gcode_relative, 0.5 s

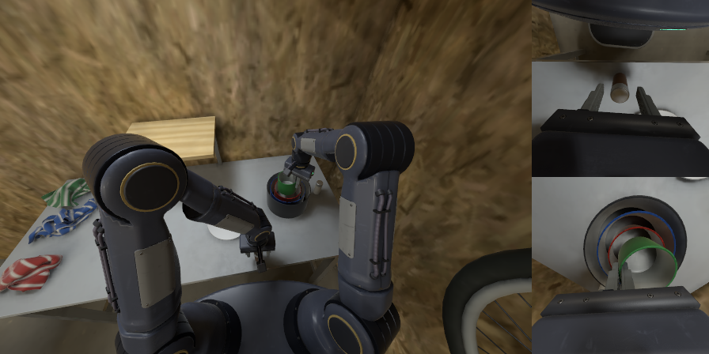R 524 -180 144, 0 0 -100, 64 76 0, 4. L 277 0 71, 1 1 -100, 0 100 1, 59. Base. Head -5 48. Camera 51 -8 733, 66 -6 -75, -9 -100 0

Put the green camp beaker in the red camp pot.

T1 G91 G1 X0.1 Y-0.1 Z-12.5 A0.0 B0.0 C0.0 S0.0
T2 G91 G1 X0.0 Y-0.1 Z-0.4
